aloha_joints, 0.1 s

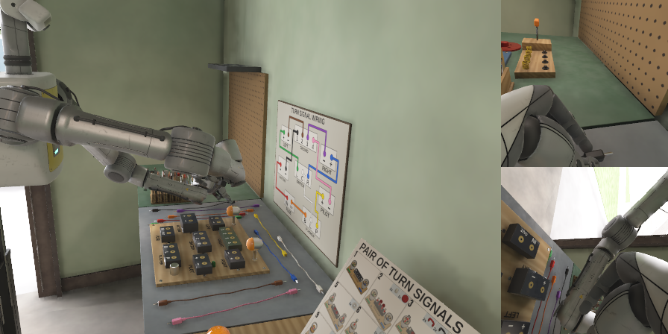R joints 75 32 -91 78 -32 39 36, 597 127 229, 38 60 -70, -85 53 0, 14, tips 15 29 134, 16 71 135, 7 47 80, -11 43 71. L joints 28 29 -30 58 -16 -60 143, 758 481 27, 65 2 -76, 2 -100 0, 0, tips 16 -38 134, 17 -62 135, 7 -48 72, -11 -44 63. Torso joints 886. Base. Camera 337 -1220 680, 28 92 -27, 96 -28 3
[0.484, 0.503, -0.521, 1.008, -0.285, -1.044, 2.502, 0.00, 0.016, -0.038, 0.134, 0.017, -0.062, 0.135, 0.007, -0.048, 0.072, -0.011, -0.044, 0.063, 1.303, 0.565, -1.581, 1.362, -0.564, 0.679, 0.627, 0.13, 0.015, 0.029, 0.134, 0.016, 0.071, 0.135, 0.007, 0.047, 0.080, -0.011, 0.043, 0.071, 0.886, 0.000, 0.000, 0.000]

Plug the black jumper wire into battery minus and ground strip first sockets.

[0.454, 0.548, -0.517, 1.149, -0.237, -1.121, 2.447, 0.00, 0.016, -0.046, 0.131, 0.018, -0.054, 0.133, 0.007, -0.048, 0.069, -0.011, -0.045, 0.061, 1.304, 0.564, -1.581, 1.362, -0.564, 0.678, 0.628, 0.14, 0.015, 0.029, 0.134, 0.016, 0.072, 0.135, 0.007, 0.047, 0.081, -0.011, 0.043, 0.072, 0.885, 0.000, 0.000, 0.000]
